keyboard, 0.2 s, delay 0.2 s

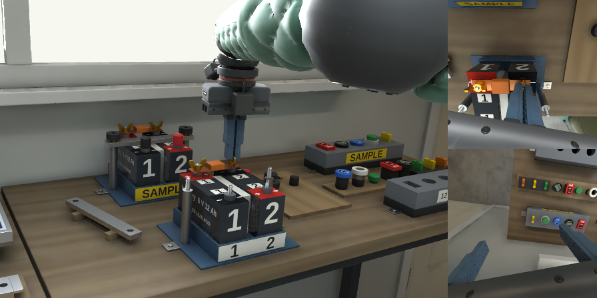R 525 57 1305, 0 100 0, -63 0 -78, 110. L 32 266 875, 0 100 -1, 95 0 30, 2. Base. Camera 400, 2 29 96, 100 -6 0

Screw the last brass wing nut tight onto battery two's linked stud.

L> z36
